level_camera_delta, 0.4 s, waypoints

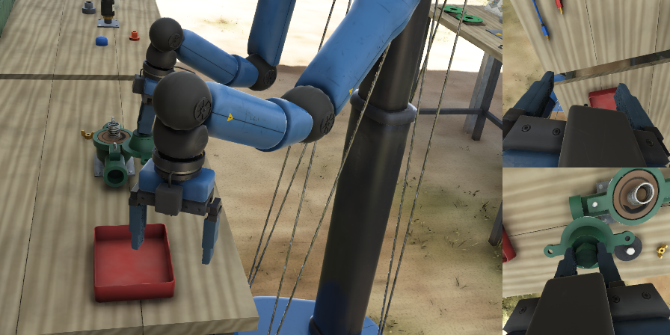R -193 644 1352, -20 98 -4, -21 0 98, 33. L -63 541 741, -2 100 -2, -98 -1 19, 94. Camera 810, 4 48 88, 100 -9 0

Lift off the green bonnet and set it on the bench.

R538569465500500500490 L500500500
